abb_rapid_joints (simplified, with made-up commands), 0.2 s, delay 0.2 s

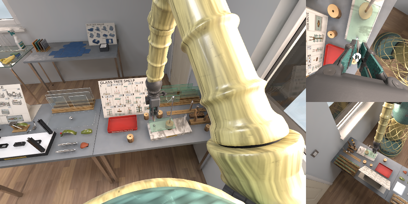R joints 130 2 -3 113 2 -17 -86, 665 -262 220, 0 -1 -100, -99 17 0, 14. Torso joints 811. Base. Head -23 45. Camera 125 -31 894, 66 -27 -70, -38 -92 0
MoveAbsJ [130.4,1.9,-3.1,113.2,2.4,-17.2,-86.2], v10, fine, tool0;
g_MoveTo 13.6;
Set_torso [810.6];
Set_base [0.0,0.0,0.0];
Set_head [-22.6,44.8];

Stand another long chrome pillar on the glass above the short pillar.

MoveAbsJ [129.9,2.4,-2.8,113.4,2.4,-16.1,-86.3], v10, fine, tool0;
g_MoveTo 0.0;
Set_head [-22.5,44.8];
